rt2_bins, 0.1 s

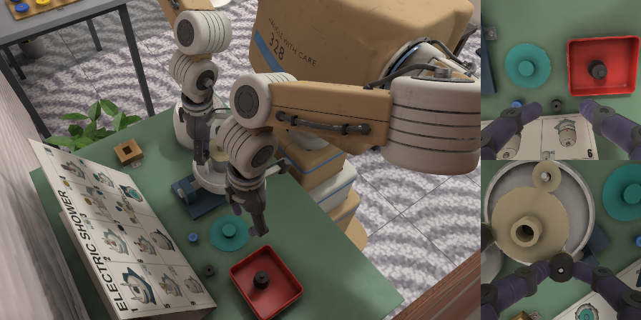R 343 -3 157, 0 0 -100, 66 75 0, 17, tips 0 -17 145, 0 17 146. L 370 203 186, 0 0 -100, 1 100 0, 33, tips 0 25 146, 0 -25 146. Base. Camera 565 477 831, -33 -49 -80, -83 56 0

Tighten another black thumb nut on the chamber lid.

0 128 128 128 128 128 128 247 128 120 131 128 140 134 128 128 128 128 128 128 188 128 128 128 128 128 128 128 128 128
